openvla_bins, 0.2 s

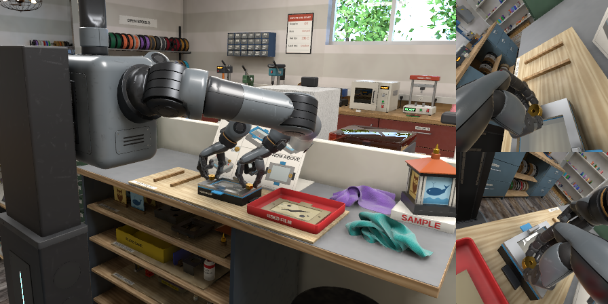R 74 105 1264, -3 97 24, -98 -8 19, 18, tips 15 31 123, 25 66 125, 6 64 124, -13 41 57. L -57 82 1350, -2 97 25, 96 9 -27, 17, tips 18 -30 123, 25 -65 125, 6 -61 124, -13 -41 58. Base. Camera 473, 2 -97 -24

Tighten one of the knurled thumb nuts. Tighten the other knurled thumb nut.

127 128 128 125 186 142 8 128 128 128 128 128 128 128 128 128 128 128 128 128 129 128 126 186 142 6 128 126 127 128 128 128 128 129 128 128 128 128 128 128 128
